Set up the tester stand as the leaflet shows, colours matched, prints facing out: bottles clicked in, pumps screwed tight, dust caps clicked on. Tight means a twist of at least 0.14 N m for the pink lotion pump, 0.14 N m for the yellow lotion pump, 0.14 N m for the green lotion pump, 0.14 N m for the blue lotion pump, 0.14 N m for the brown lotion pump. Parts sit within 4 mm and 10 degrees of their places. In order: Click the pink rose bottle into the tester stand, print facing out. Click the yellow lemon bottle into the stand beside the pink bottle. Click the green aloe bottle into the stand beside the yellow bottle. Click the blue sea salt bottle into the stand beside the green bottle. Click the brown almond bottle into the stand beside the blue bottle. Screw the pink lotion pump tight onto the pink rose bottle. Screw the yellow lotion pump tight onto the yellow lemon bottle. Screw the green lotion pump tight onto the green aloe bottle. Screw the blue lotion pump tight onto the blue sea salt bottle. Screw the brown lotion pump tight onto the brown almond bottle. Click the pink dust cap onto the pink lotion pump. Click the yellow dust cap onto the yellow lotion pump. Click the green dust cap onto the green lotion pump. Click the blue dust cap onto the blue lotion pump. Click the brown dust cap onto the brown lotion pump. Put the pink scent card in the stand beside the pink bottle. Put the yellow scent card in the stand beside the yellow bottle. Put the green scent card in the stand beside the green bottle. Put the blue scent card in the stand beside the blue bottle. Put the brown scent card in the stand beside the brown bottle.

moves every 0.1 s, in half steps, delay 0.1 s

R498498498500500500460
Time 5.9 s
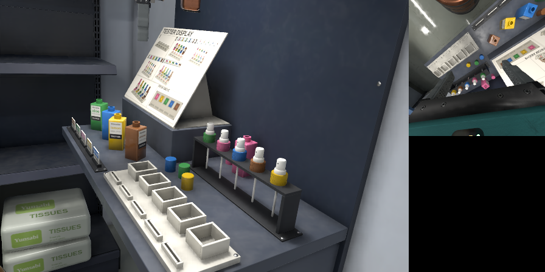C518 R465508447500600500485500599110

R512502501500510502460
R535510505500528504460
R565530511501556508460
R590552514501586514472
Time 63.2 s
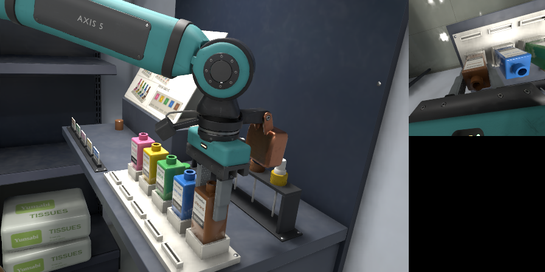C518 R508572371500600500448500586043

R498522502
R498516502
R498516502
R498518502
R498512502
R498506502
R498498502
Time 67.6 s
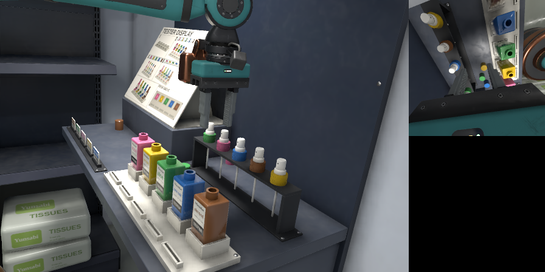C518 R510547417500600500418500443045

R526512594500390500500
R524514588500402500500
R518518569500424500500
R510518549502448500500
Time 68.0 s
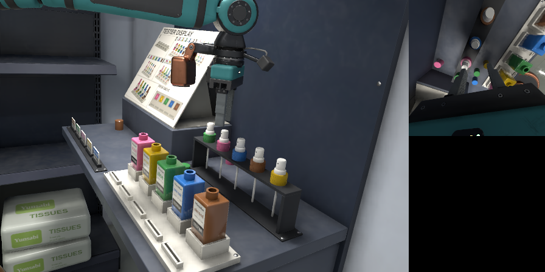C518 R515550433500600500474500404045

R504512526502472500500
hold
R498500502
hold
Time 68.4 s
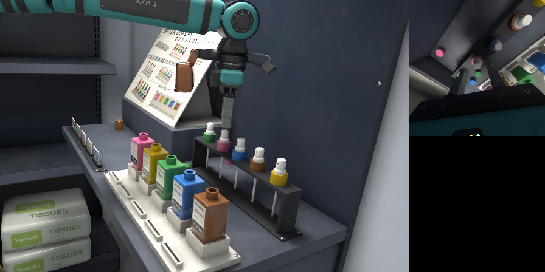C518 R517552440500600500498500400045

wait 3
R498498498
hold
hold
R498514498
R500534498
R500556498
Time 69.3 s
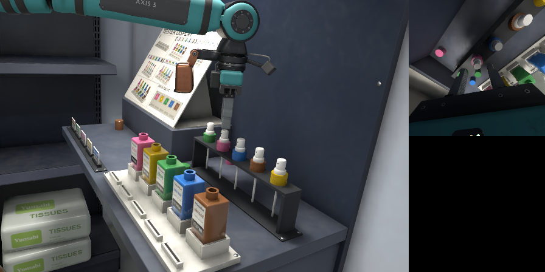C518 R517553440500600500497500400045

R500564498
R498558498
R498542500
R498522500
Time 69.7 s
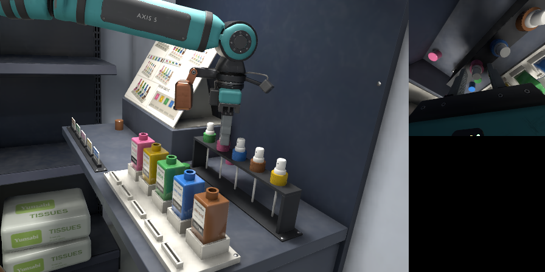C518 R517565439500600500497500400045

hold
hold
hold
R498496500500500500460
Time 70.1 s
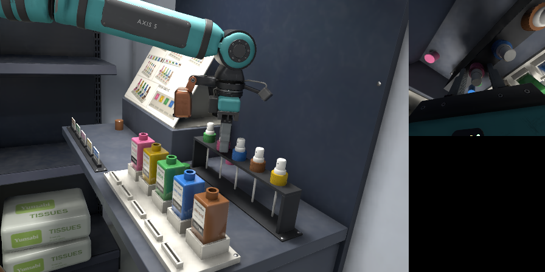C518 R517567440500600500497500400045

R498496500500500500460
R498496500500500500460
R498498498500500500490
R498498498500500500490
R498498498500500500490
hold
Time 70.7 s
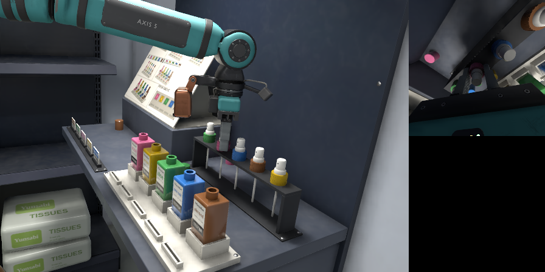C518 R517567439500600500497500400030

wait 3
R498474500
R498446500
R498408500
R496384500
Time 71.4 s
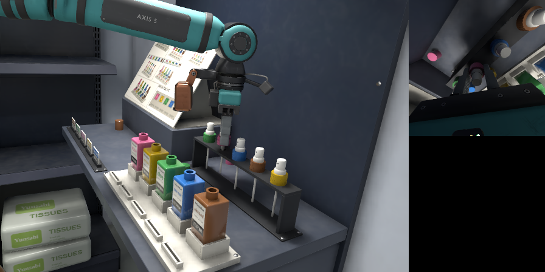C518 R517562439500600500497500400030

R490368501
R478368498
R447384494
R415410491
